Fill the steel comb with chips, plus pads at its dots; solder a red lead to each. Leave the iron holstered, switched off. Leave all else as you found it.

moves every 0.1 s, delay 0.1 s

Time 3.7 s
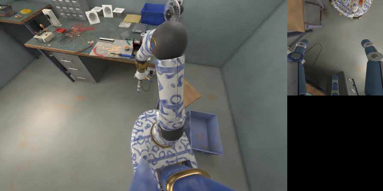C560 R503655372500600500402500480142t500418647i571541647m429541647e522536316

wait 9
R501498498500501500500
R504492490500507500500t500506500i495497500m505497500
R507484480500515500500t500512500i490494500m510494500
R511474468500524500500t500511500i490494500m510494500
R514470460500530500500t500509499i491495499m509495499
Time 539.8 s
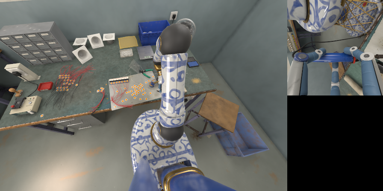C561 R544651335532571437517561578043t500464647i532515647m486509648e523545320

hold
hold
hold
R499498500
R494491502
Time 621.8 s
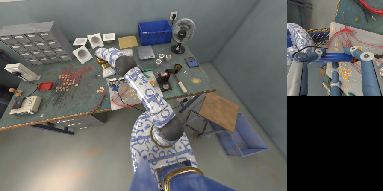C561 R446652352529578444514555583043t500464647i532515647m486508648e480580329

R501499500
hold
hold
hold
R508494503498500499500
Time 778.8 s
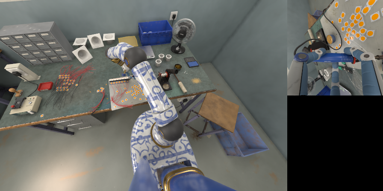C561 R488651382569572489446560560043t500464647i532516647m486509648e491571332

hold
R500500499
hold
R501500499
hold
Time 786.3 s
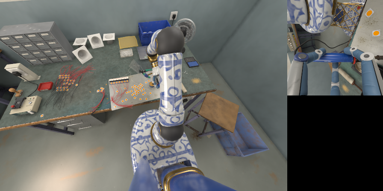C561 R534645348533571437517561578043t500464647i532516647m486509648e521550325

R500499500
hold
hold
hold
hold
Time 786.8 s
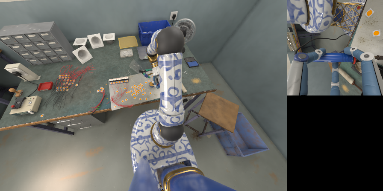C561 R534645348533571438517561578043t500464647i532516647m486509648e521550325

hold
hold
hold
R497488503499497500500
R492479509499491500500
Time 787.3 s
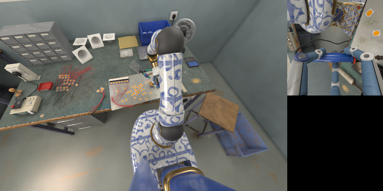C561 R534645348533571438517561578043t500464647i532516647m486509648e521550325

R478482519500480500500
R465492529500471500500
R457498535500468500500
R456500535500469500500
R456505533501472500500
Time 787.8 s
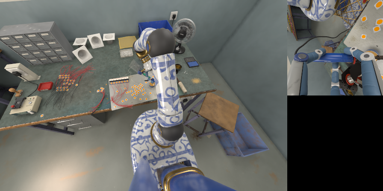C561 R522639360553571453487561578043t500464647i532516647m486509648e512551325

R456510532501475500500
R457516531501477501500
R460520529500478501500
R468520523500482501500
R476518517501487501500
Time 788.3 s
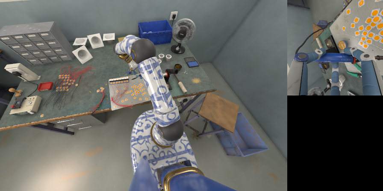C561 R500645377567571481454561565043t500464647i532516647m486509648e498563330

R487511509501493501500
hold
hold
hold
hold
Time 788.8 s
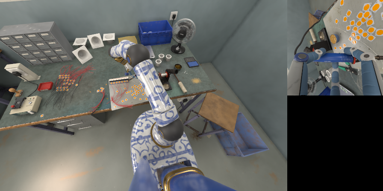C561 R493650382568572489446560559043t500464647i532516647m486509648e494568331

hold
hold
hold
hold
hold
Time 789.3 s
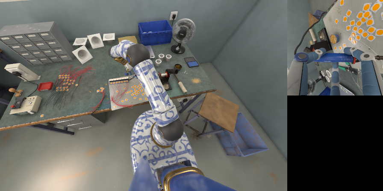C561 R494650382568572489446560560043t500464647i532516647m486509648e494567331

R500500500
hold
hold
hold
hold
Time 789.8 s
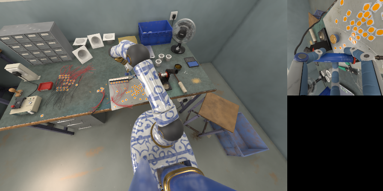C561 R494650382568572489446560560043t500464647i532516647m486509648e494567331

hold
hold
hold
hold
hold
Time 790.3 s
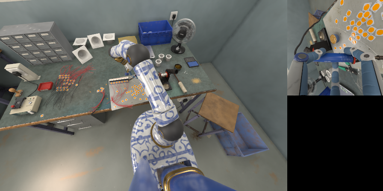C561 R493650382568572489446560560043t500464647i532516647m486509648e494567331

hold
hold
R500502499
R500505499
R499505499
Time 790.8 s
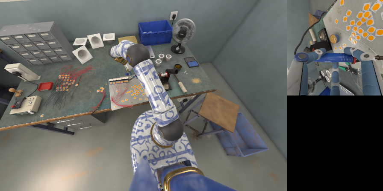C561 R494650382568572489446560560043t500464647i532516647m486509648e494568331

hold
R500501500
R501500500
R502500500
hold
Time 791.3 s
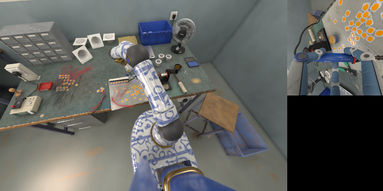C561 R493652382568572489446560560043t500464647i532516647m486509648e493568331

R501499500
hold
hold
hold
hold
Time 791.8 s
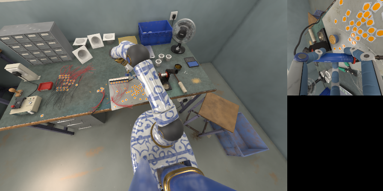C561 R494652382568572489446560560043t500464647i532516647m486509648e494568331

hold
hold
hold
hold
hold
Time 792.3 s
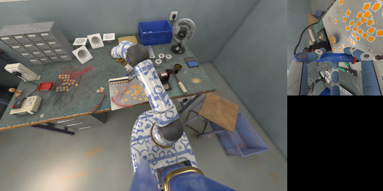C561 R494652382568572489446560560043t500464647i532516647m486509648e494568331

R500498500
R500496501
R501496504
R502499507
R502502505
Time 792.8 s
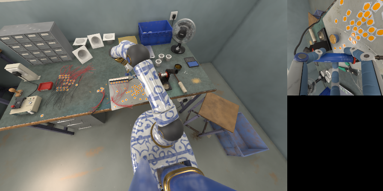C561 R494651383568572489446560560043t500464647i532516647m486509648e494568331

R501503502
hold
hold
hold
hold
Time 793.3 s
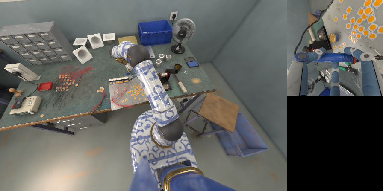C561 R495652384568572489446560560043t500464647i532516647m486509648e494569332

hold
hold
hold
hold
R499499499
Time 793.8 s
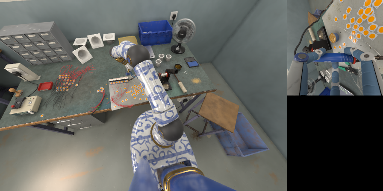C561 R494652384568572489446560560043t500464647i532516647m486509648e494569332

hold
R499500499
R499500499
hold
R500499499
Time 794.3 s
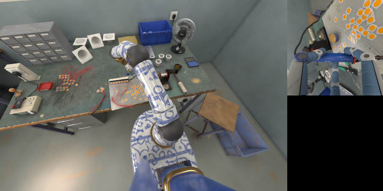C561 R494652384568572489446560560043t500464647i532516647m486509648e494569332

hold
R500500499
R500500499
hold
hold
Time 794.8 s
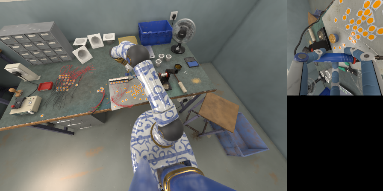C561 R494652383568572489446560560043t500464647i532516647m486509648e494569332

hold
hold
hold
hold
R500500499
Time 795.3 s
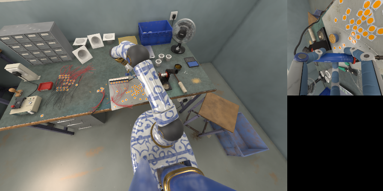C561 R494652383568572489446560560043t500464647i532516647m486509648e494569332

hold
R501499499
R501499499
hold
R500500499
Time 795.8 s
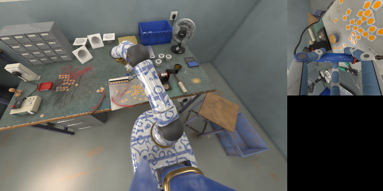C561 R494652383568572489446560560043t500464647i532516647m486509648e494568332

hold
hold
hold
hold
hold
